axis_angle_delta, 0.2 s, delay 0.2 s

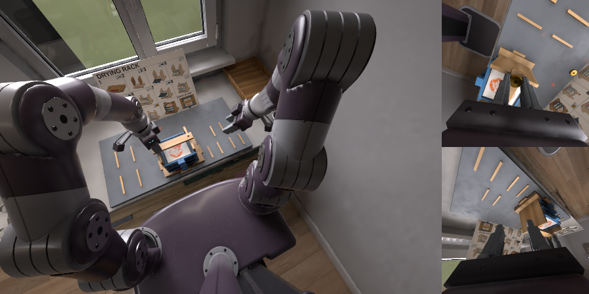R 341 -223 226, 37 43 -82, -76 64 0, 48. L 392 67 190, 0 -1 -100, 96 26 0, 24. Base. Camera 0 -29 785, 42 -20 -88, -43 -90 0

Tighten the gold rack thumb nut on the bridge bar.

right position: 0.0 0.0 0.0; rotation: -0.25 -0.97 0.01 0.1
left position: -0.1 0.1 -0.1; rotation: 0.01 -0.01 -1.00 53.4; gripper: 0.0
